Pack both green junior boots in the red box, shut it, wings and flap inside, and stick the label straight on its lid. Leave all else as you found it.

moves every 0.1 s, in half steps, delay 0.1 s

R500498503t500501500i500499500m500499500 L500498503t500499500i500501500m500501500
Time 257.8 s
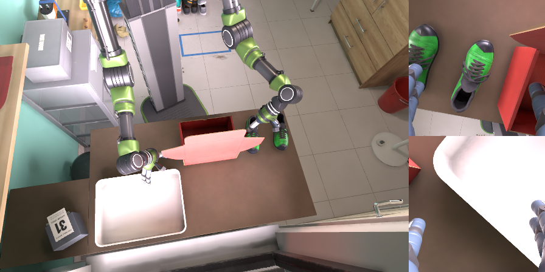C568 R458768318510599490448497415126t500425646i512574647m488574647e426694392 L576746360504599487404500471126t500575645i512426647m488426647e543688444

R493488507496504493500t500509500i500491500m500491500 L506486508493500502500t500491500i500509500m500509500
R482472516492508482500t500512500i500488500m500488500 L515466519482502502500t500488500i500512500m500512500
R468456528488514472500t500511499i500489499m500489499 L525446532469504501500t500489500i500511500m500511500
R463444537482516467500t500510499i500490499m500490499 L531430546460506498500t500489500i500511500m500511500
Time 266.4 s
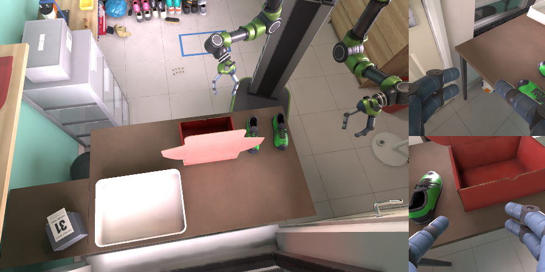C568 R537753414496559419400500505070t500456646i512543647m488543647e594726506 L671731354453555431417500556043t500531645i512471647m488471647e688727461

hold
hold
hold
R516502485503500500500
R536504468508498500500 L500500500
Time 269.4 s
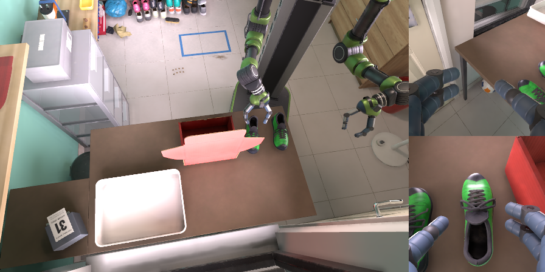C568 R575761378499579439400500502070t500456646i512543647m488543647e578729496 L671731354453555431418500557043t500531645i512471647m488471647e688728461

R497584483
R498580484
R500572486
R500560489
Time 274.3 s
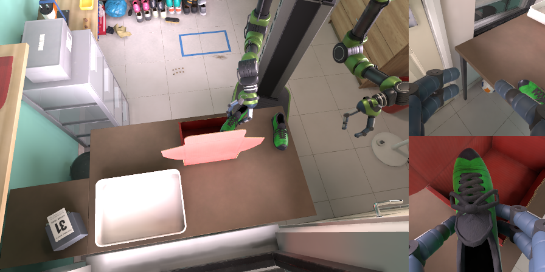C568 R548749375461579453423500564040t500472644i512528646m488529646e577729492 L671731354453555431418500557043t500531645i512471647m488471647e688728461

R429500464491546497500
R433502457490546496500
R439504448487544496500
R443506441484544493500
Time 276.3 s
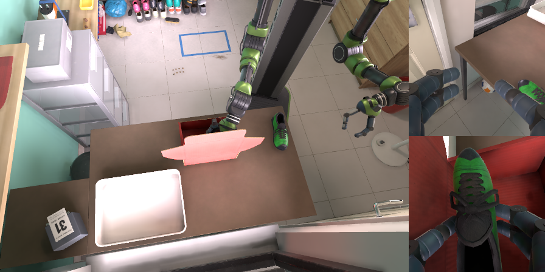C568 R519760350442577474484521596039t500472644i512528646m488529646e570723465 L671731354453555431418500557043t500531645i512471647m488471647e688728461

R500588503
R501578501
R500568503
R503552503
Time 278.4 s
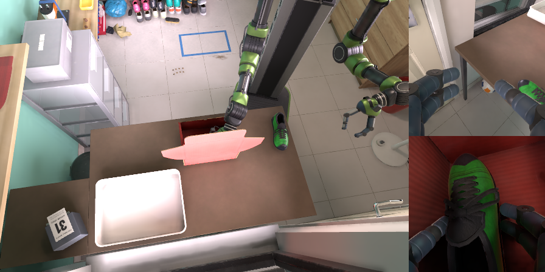C568 R519782350442577473484521596060t500460645i512536646m488536646e570723464 L671731354453555431418500557043t500531645i512471647m488471647e688728461

Rt500503500i500498500m500498500
Rt500508499i500495500m500495500
Rt500512498i500492499m500491499
hold
Rt500508499m500492499
R499488504t500504500i500499500m500495500
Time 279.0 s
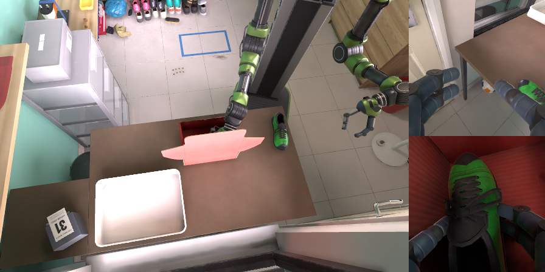C568 R519782350442577473484521596054t500463645i512532646m488536646e570723464 L671731354453555431418500557043t500531645i512471647m488471647e688728461

R497464509t500503501i500500501m500496500
R496436516t500502501i500501501m500497500
R498412520t500501500
R505394527500498500500t500500499i500501500m500498500
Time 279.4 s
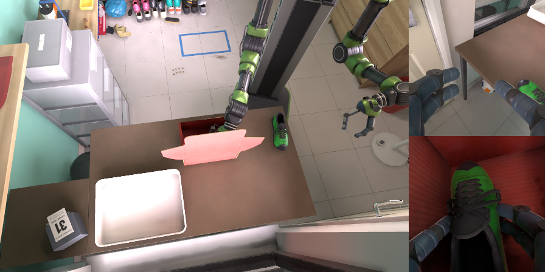C568 R519778351442577474484521596053t500464646i512532646m488535647e570723466 L671731354453555431418500557043t500531645i512471647m488471647e688728461

R518384533500492500500i500503500m500501500
R541398538501482501500t500498500i500504500m500503500
R571428542504468504500
R596460541504460507500
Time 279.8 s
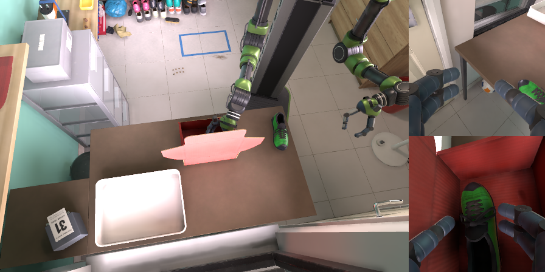C568 R522760356443577471480521596054t500464645i512535647m488535647e572726473 L671731354453555431418500557043t500531645i512471646m488471647e688728461

R607484540504454507500
R612498539504454507500
R613504537506452505500
R613506537506452505500
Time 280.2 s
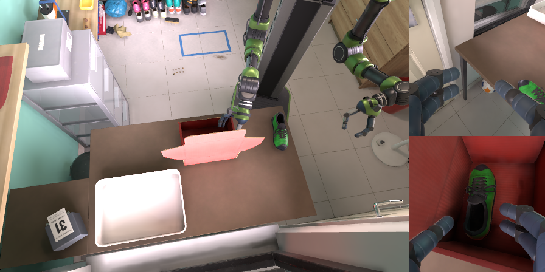C568 R539755362449576459456517588057t500463645i512536647m488536646e576728484 L671731354453555431418500557043t500531645i512471647m488471647e688728461

R612504536506452505500
R612504536506452505500
R612504536504452504500
R612504536504452504500
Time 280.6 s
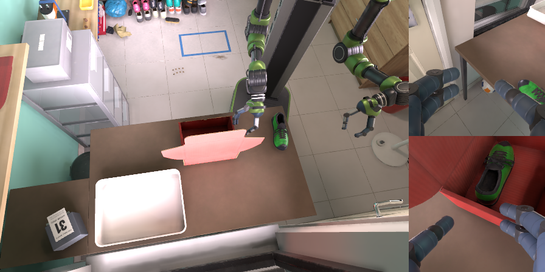C568 R558755368458575449433512573057t500463645i512536647m488536646e578729494 L671731354453555431418500557043t500531645i512471647m488471647e688728461

R612506536504452504500
R612504536506452505500
R612504536506452505500
R612504536506452505500
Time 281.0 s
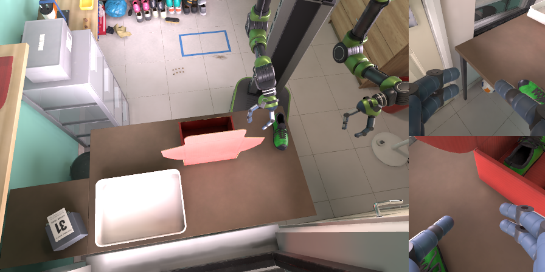C568 R578756373471576441415508552057t500463645i512536647m488536646e578728501 L671731354453555431418500557043t500531645i512471647m488471647e688728461

R612506536507452504500
R610504535506452505500
R610504535506452505500
R603504533504456504500
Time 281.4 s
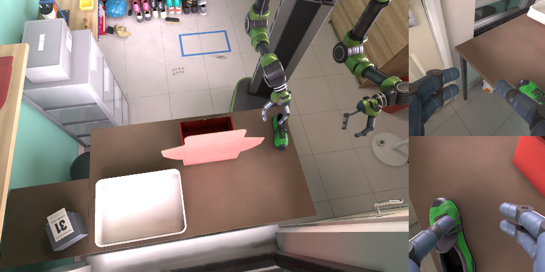C568 R597757379486577438404503526057t500463645i512536647m488536646e577728503 L671731354453555431418500557043t500531645i512471647m488471647e688728461

R589502528506462503500
R563502521504474501500
hold
R513500507500494500500
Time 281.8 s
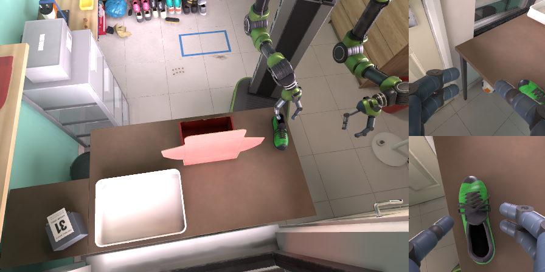C568 R613758384498579438400500504057t500463645i512536647m488536646e576728502 L671731354453555431418500557043t500531645i512471647m488471647e688728461

hold
hold
hold
R493524493500498500500t500496500i500504500m500504500
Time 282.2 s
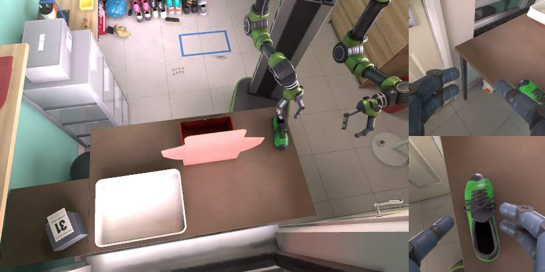C568 R615758385499579438400500501057t500463645i512536647m488536646e576728502 L671731354453555431418500557043t500531645i512471647m488471647e688728461

R487550485500494500500t500493500i500507500m500507500
R482574481500492500500t500494500
R484584479
R488586481500496500500
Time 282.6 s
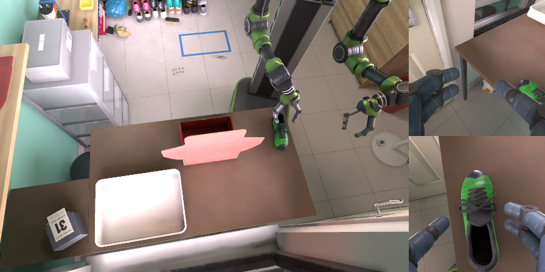C568 R613766382501579438400500498069t500457645i512542647m488542647e577728501 L671731354453555431418500557043t500531645i512471647m488471647e688728461

R492582482
R497572486
R498562490
R500540494
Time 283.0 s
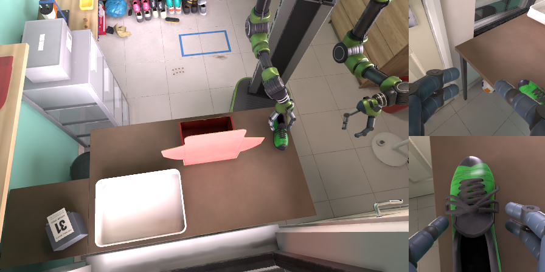C568 R612780379502579438400500497070t500456645i512543647m488543646e577729497 L671731354453555431418500557043t500531645i512471647m488471647e688728461

hold
hold
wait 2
Rt500505500i500495500m500495500
hold
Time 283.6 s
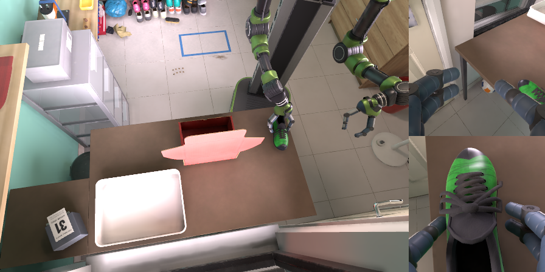C568 R612784378502579438400500497070t500456645i512543647m488543646e578729496 L671731354453555431418500557043t500531645i512471647m488471647e688728461

Rt500500501i500495500m500495500
Rt500498500i500495500m500495500
Ri500495500m500495500
Ri500495500m500495500
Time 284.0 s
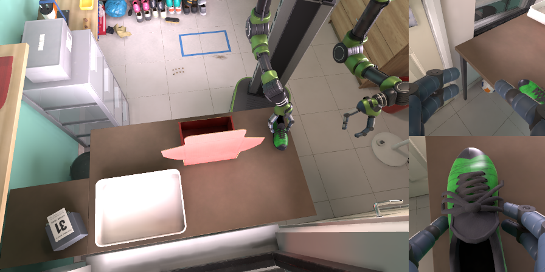C568 R612784378502579438400500497063t500457646i512537647m488537647e578729496 L671731354453555431418500557043t500531645i512471647m488471647e688728461

Ri500495500m500495500
Ri500495500m500495500
Ri500495500m500501500
Ri500495500m500501500
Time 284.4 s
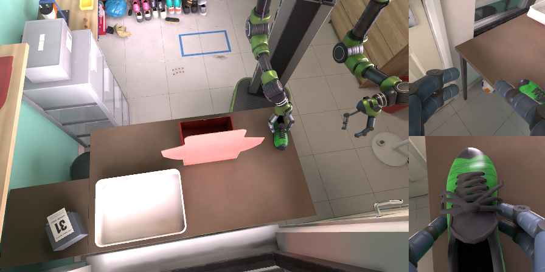C568 R612784378502579438400500497059t500456645i512532647m488532647e578729496 L671731354453555431418500557043t500531645i512471647m488471647e688728461

Rt500509500i500495499m500494499
Rt500517498i500489497m500487497
Rt500524496i500483496m500482496
Ri500483495m500484496
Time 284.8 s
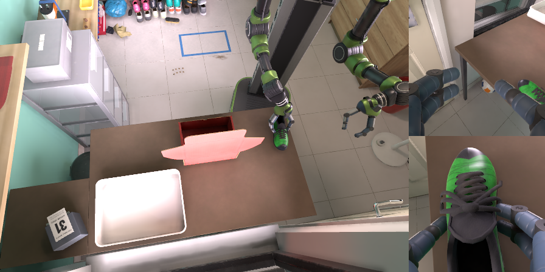C568 R612784378502579438400500497055t500458645i512530647m488530646e578729496 L671731354453555431418500557043t500531645i512471647m488471647e688728461

Rt500523495i500481495m500482496
Ri500481495
hold
hold
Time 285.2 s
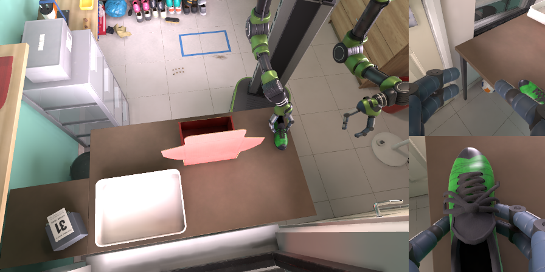C568 R612784378502579438400500497047t500463644i512527646m488527646e578729496 L671731354453555431418500557043t500531645i512471647m488471647e688728461

hold
hold
R499486501
R499470504
R497446509
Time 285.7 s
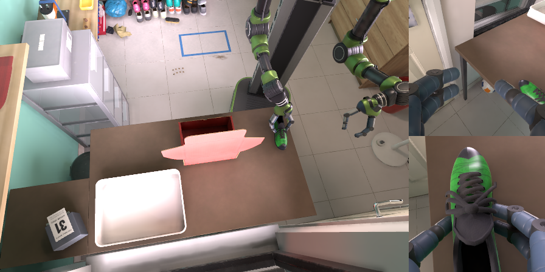C568 R612784378502579438400500497043t500465644i512525646m488525646e578729496 L671731354453555431418500557043t500531645i512471647m488471647e688728461

R498424514500502500500t500520496i500481494m500482495
R494404521500510500500
R490390526500518500500
R475384526499528499500
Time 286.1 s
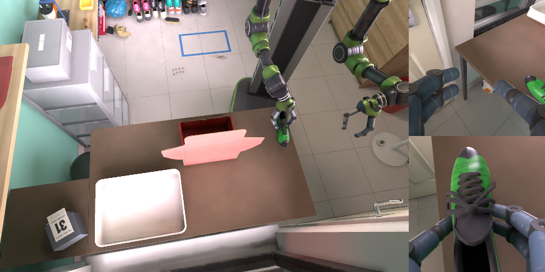C568 R611773380501579439400500498040t500466644i512523646m488524646e577729499 L671731354453555431418500557043t500531645i512471647m488471647e688728461

R460386523499536499500
R433406514500542500500
R408432504500544500500
R385460494500544500500
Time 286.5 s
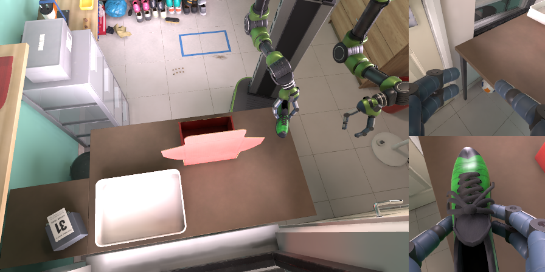C568 R605754383490579439401500517039t500467644i512523646m488523646e576728503 L671731354453555431418500557043t500531645i512471647m488471647e688728461

R374480489500542500500
R369490485499542501500
R371494483499542501500
R371496483499540501500
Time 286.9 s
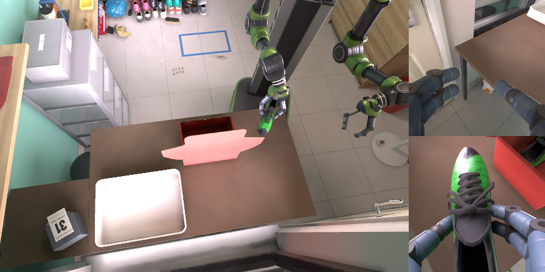C568 R584749381475579444409501541039t500467644i512522646m488523646e577728503 L671731354453555431418500557043t500531645i512471647m488471647e688728461

R369496482499540501500
R368496483500540503500
R368496483500540503500
R369496482500542503500
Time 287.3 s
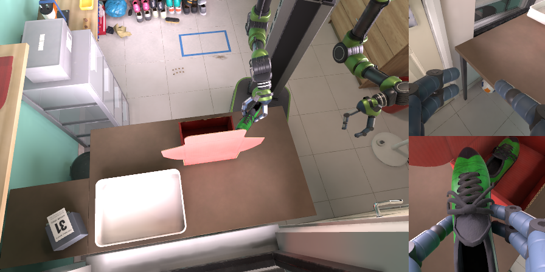C568 R562749378463579451421501561039t500467644i512522646m488523646e578729499 L671731354453555431418500557043t500531645i512471647m488471647e688728461

R372498479501542501500
R383498476503544503500
R396502474506546505500
R411506472509546505500
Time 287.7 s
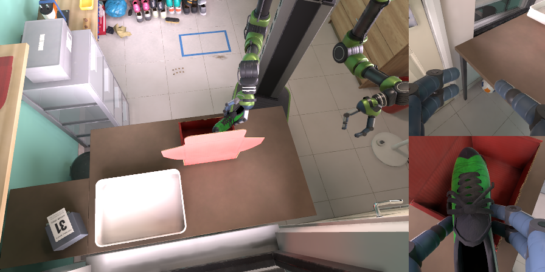C568 R540748375452579463438499579039t500467644i512522646m488522646e576728490 L671731354453555431418500557043t500531645i512471647m488471647e688728461

R421508470510546507500
R431510468513544507500
R440510468513544507500
R448510471513540507500
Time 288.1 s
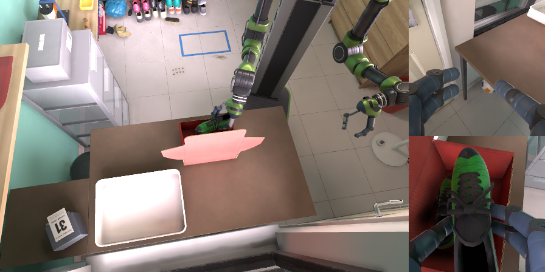C568 R525750370442579482462493592039t500467644i512522646m488522646e573727477 L671731354453555431418500557043t500531645i512471647m488471647e688728461

R457508473511536505500
R473504483507524504500
hold
hold
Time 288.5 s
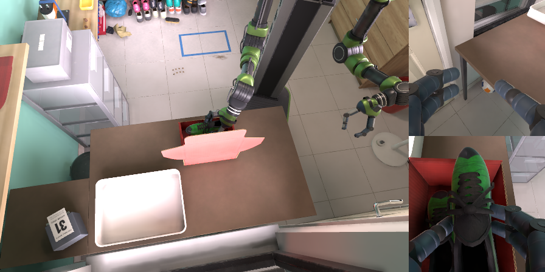C568 R517752366438578501483485597039t500467644i512522646m488522646e570723465 L671731354453555431418500557043t500531645i512471647m488471647e688728461

R500498503
hold
hold
R500522503
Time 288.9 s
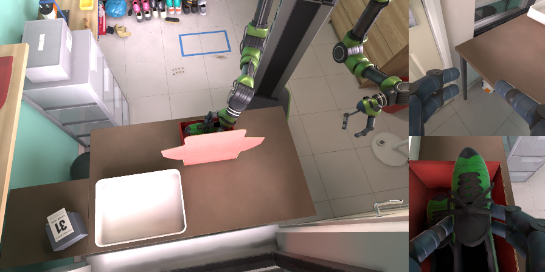C568 R517752366437578502484485598039t500467644i512522646m488522646e570723464 L671731354453555431418500557043t500531645i512471647m488471647e688728461

R500548503
R500574503
R500584503
R500588503
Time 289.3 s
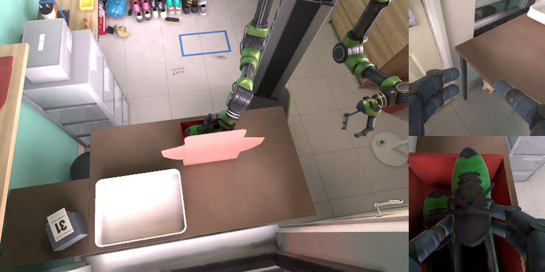C568 R517759366437578502484484597039t500467644i512522646m488522646e570723465 L671731354453555431418500557043t500531645i512471647m488471647e688728461

R500586503
R501578501
R501568501
R501554501
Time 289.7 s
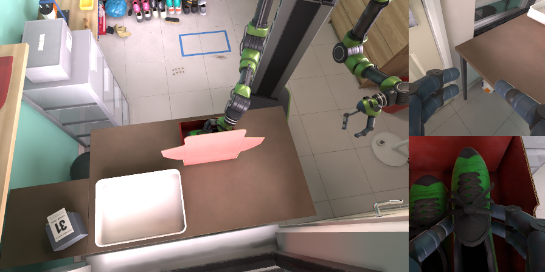C568 R516774366437578502484484597039t500467644i512522646m488522646e570723466 L671731354453555431418500557043t500531645i512471647m488471647e688728461

R503548506
R500532503
hold
hold
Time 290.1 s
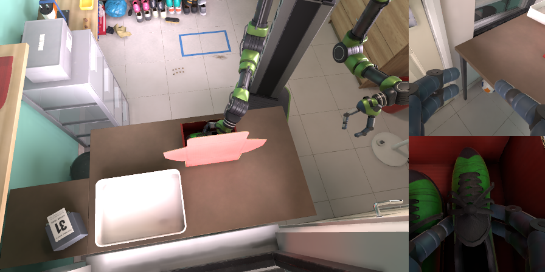C568 R516781366438578501484486598038t500467644i512522646m488523646e570723465 L671731354453555431418500557043t500531645i512471647m488471647e688728461

hold
hold
hold
R501502501t500511498i500491498m500491498
Rt500501500i500499500m500499500
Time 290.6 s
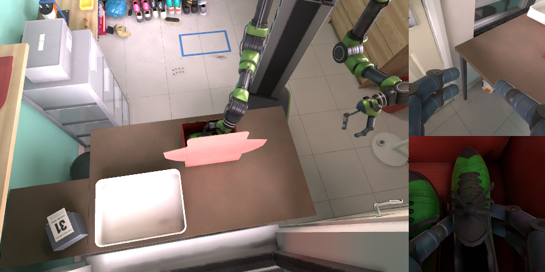C568 R516782366438578501484486598038t500467644i512522646m488523646e570723465 L671731354453555431418500557043t500531645i512471647m488471647e688728461

Rt500499500i500501500m500501500
Rt500498500i500502500m500502500
Rt500497500i500503500m500503500
Rt500494500i500509500m500509500
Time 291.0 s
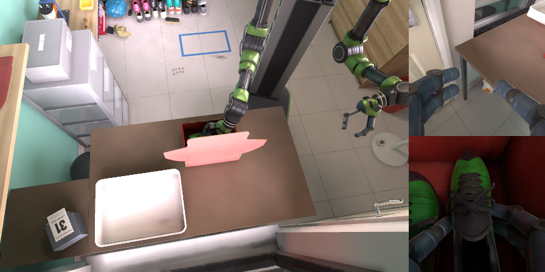C568 R517782366438578501484486598045t500464645i512526647m488526646e570723465 L671731354453555431418500557043t500531645i512471647m488471647e688728461

Rt500494500i500512499m500512499
Rt500494501m500512500
Rt500495501i500504500m500510500
Rt500496500m500508500
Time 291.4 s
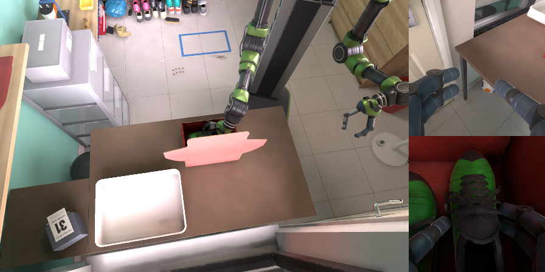C568 R517782365438578502484485598061t500458645i512537646m488535646e570723465 L671731354453555431418500557043t500531645i512471647m488471647e688728461

R502498504501500501500t500497500
hold
R500498503t500499500
Rm500502500
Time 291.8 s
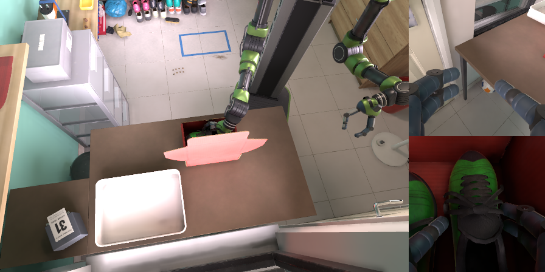C568 R517782366437578502484484598065t500456645i512537647m488539646e570723465 L671731354453555431418500557043t500531645i512471647m488471647e688728461

Rm500501500
Rt500501500
Rm500501500
R499490501m500499500
R500468497t500501500
R501440493t500501500m500499500
R502414489t500503500m500498500
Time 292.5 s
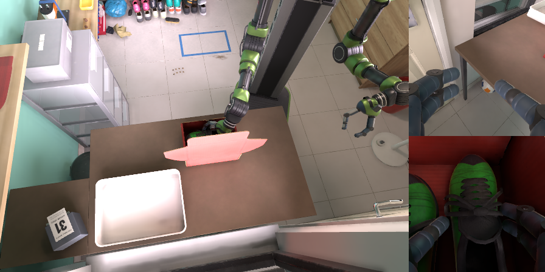C568 R517779365437578502484484598064t500457645i512537647m488539647e570723465 L671731354453555431418500557043t500531645i512471647m488471647e688728461

R504396487500496500500t500505500 L501500501
R510384490497490500500t500505500
R514386497494480500500m500499500
R520404508493468502500
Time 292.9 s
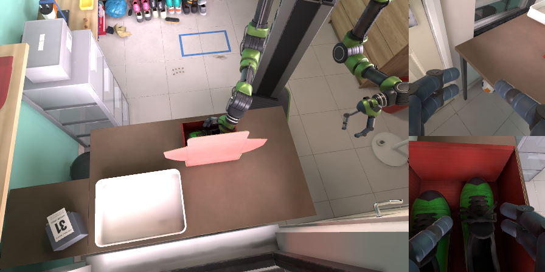C568 R518762363437578499481485597059t500461645i512537647m488537647e570723464 L671731354453555431418500557043t500531645i512471647m488471647e688728461

R522430518490460502500
R522452523489454503500 L500498500
R523466525487454502500
R523472525487454502500 L500500500
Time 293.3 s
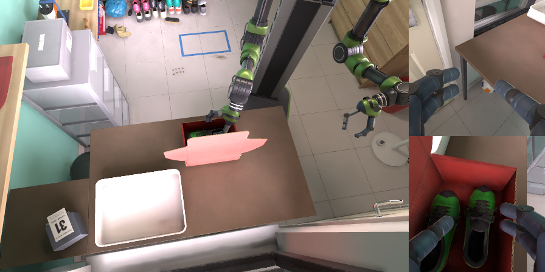C568 R522750365439576480459490590058t500462646i512537647m488537647e571725472 L671731354453555431418500557043t500531645i512471647m488471647e688728461

R523474525487454502500 L500500500
R524476528489454503500
R524476528489452503500
R524478528487452502500
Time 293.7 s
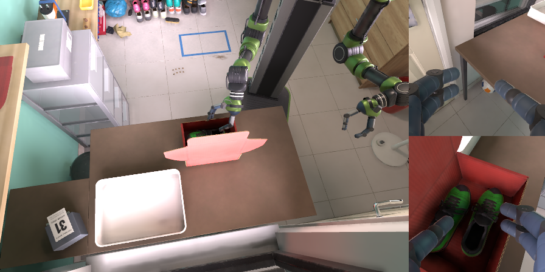C568 R526746369446574459436495576058t500462646i512537647m488537647e573728482 L671731354453555431418500557043t500531645i512471647m488471647e689728461

R522476526487452502500 L500500500
R521476525487454502500
R521476525487454502500
R522478523487454502500
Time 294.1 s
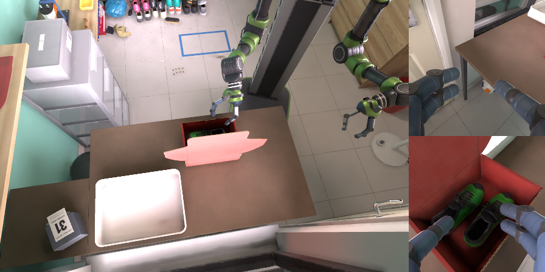C568 R530742372459569440417499556058t500462646i512537647m488537647e575728489 L671731353453555431418500557043t500531645i512471647m488471647e689728460

R522478526487454502500
R522476526487454502500 L501498501
R521476525487452502500
R522476523489452503500
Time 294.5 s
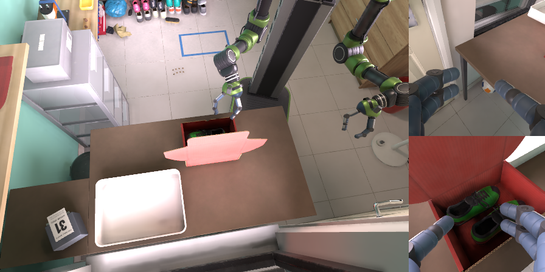C568 R534738376477564427405501531058t500462646i512537647m488537647e575729492 L671731353453555431418500557043t500531645i512471647m488471647e689728460

R522476523489452503500 L500500500
R522478523490454502500
R519478523489454500500
R518480522489458500500
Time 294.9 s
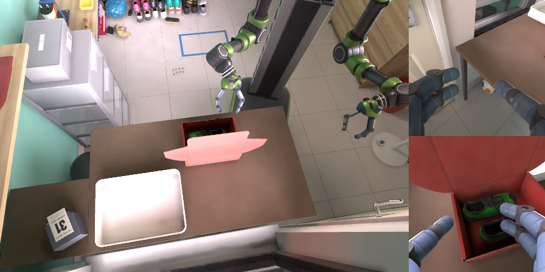C568 R539734380498558419400501504058t500462646i512537647m488537647e574728490 L671732353453555431418500557043t500531645i512471647m488471647e689728460

R516482518490464502500
R510488512
hold
R502496504500496500500
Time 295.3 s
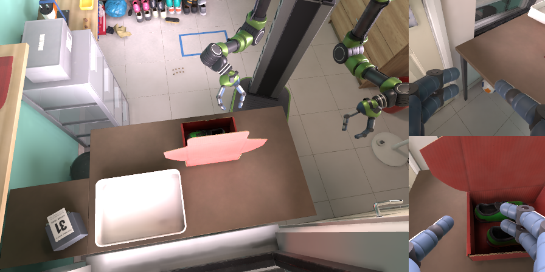C568 R541732382513554417401500485058t500462646i512537647m488537647e571728488 L671732353453555431418500557043t500531645i512471647m488471647e689728460

R501498501
hold
hold
B500497501
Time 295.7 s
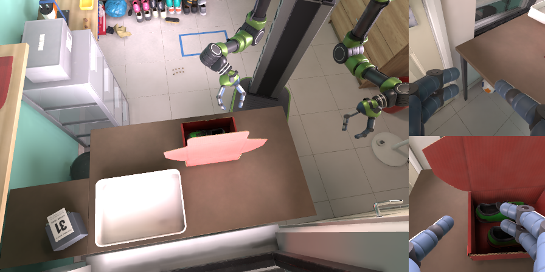C568 R541732382514554417401500484058t500462646i512537647m488537647e571728487 L671732353453555431418500557043t500531645i512471647m488471647e689728460

B499492503
B499484506
B498477508
B498470511
